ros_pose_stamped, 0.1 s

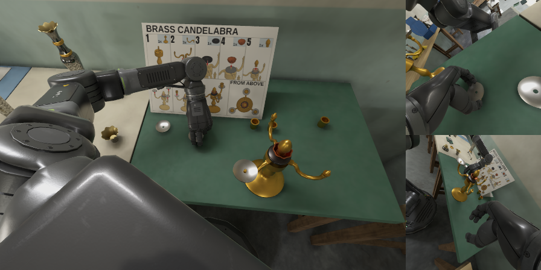R 352 -258 223, 0 0 -100, 21 98 0, 34, tips 14 23 124, 24 71 125, 7 71 125, -10 40 66, -21 39 59. L 345 285 15, 0 0 -100, 72 69 0, 45, tips 15 -17 124, 24 -77 126, 6 -77 125, -10 -42 57, -22 -41 52. Base. Head 35 57. Camera 66 40 610, 42 32 -85, 58 -82 -2
right_pose: {position: {x: 0.3519, y: -0.2578, z: 0.2228}, orientation: {x: 0.106, y: 0.994, z: 0.002, w: 0.000}}
right_gripper: {position: 0.0337}
right_thumb: {thumb_x: 0.0145, thumb_y: 0.0226, thumb_z: 0.1241}
right_index: {index_x: 0.0240, index_y: 0.0714, index_z: 0.1251}
right_middle: {middle_x: 0.0068, middle_y: 0.0712, middle_z: 0.1254}
right_ring: {ring_x: -0.0099, ring_y: 0.0400, ring_z: 0.0659}
right_little: {little_x: -0.0213, little_y: 0.0393, little_z: 0.0593}
left_pose: {position: {x: 0.3447, y: 0.2848, z: 0.0146}, orientation: {x: -0.391, y: -0.921, z: 0.001, w: 0.001}}
left_gripper: {position: 0.0452}
left_thumb: {thumb_x: 0.0152, thumb_y: -0.0167, thumb_z: 0.1242}
left_index: {index_x: 0.0236, index_y: -0.0766, index_z: 0.1255}
left_middle: {middle_x: 0.0057, middle_y: -0.0772, middle_z: 0.1250}
left_ring: {ring_x: -0.0098, ring_y: -0.0415, ring_z: 0.0570}
left_little: {little_x: -0.0217, little_y: -0.0411, little_z: 0.0520}
base: {forward: 0.0000, left: 0.0000, turn_left: 0.000}
head: {pan: 0.616, tilt: 0.988}

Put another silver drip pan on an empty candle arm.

right_pose: {position: {x: 0.3522, y: -0.2575, z: 0.2228}, orientation: {x: 0.106, y: 0.994, z: 0.001, w: 0.000}}
right_thumb: {thumb_x: 0.0146, thumb_y: 0.0225, thumb_z: 0.1241}
right_index: {index_x: 0.0232, index_y: 0.0718, index_z: 0.1251}
right_middle: {middle_x: 0.0068, middle_y: 0.0713, middle_z: 0.1254}
right_ring: {ring_x: -0.0099, ring_y: 0.0399, ring_z: 0.0661}
right_little: {little_x: -0.0212, little_y: 0.0393, little_z: 0.0592}
left_pose: {position: {x: 0.3468, y: 0.2823, z: 0.0278}, orientation: {x: -0.391, y: -0.921, z: 0.000, w: -0.001}}
left_gripper: {position: 0.0305}
left_thumb: {thumb_x: 0.0174, thumb_y: -0.0497, thumb_z: 0.1151}
left_index: {index_x: 0.0218, index_y: -0.0594, index_z: 0.1224}
left_middle: {middle_x: 0.0056, middle_y: -0.0596, middle_z: 0.1200}
left_ring: {ring_x: -0.0106, ring_y: -0.0422, ring_z: 0.0557}
left_little: {little_x: -0.0215, little_y: -0.0417, little_z: 0.0507}
